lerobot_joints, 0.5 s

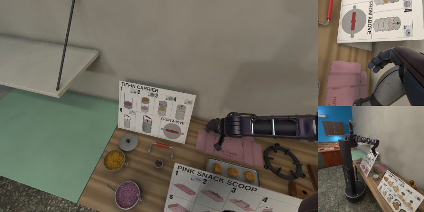R joints 80 65 -122 116 30 -49 45, 409 -282 224, -6 -39 -92, 86 45 -25, 59, tips 13 3 104, 20 75 105, 5 75 105, -8 34 56, -18 32 50. Torso joints 923. Base. Camera 125 -11 818, 62 -5 -78, -8 -100 0
{"j1.pos": 79.6, "j2.pos": 65.4, "j3.pos": -121.8, "j4.pos": 116.0, "j5.pos": 30.3, "j6.pos": -48.9, "j7.pos": 45.4, "grip.pos": 73, "thumb_x.pos": 12.7, "thumb_y.pos": 3.4, "thumb_z.pos": 104.2, "index_x.pos": 19.7, "index_y.pos": 74.6, "index_z.pos": 105.3, "middle_x.pos": 5.0, "middle_y.pos": 75.3, "middle_z.pos": 105.1, "ring_x.pos": -8.1, "ring_y.pos": 33.7, "ring_z.pos": 55.6, "little_x.pos": -17.7, "little_y.pos": 32.4, "little_z.pos": 50.1, "t1.pos": 923.1, "forward.pos": 0.0, "left.pos": 0.0, "turn_left.pos": 0.0}

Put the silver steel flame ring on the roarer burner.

{"j1.pos": 80.2, "j2.pos": 52.4, "j3.pos": -123.9, "j4.pos": 107.6, "j5.pos": 39.9, "j6.pos": -39.9, "j7.pos": 28.9, "grip.pos": 73, "thumb_x.pos": 12.8, "thumb_y.pos": 4.1, "thumb_z.pos": 104.1, "index_x.pos": 19.4, "index_y.pos": 74.5, "index_z.pos": 105.2, "middle_x.pos": 5.0, "middle_y.pos": 75.5, "middle_z.pos": 105.1, "ring_x.pos": -8.2, "ring_y.pos": 33.9, "ring_z.pos": 55.3, "little_x.pos": -17.4, "little_y.pos": 32.5, "little_z.pos": 49.8, "t1.pos": 923.1, "forward.pos": -0.1, "left.pos": 0.0, "turn_left.pos": 0.0}
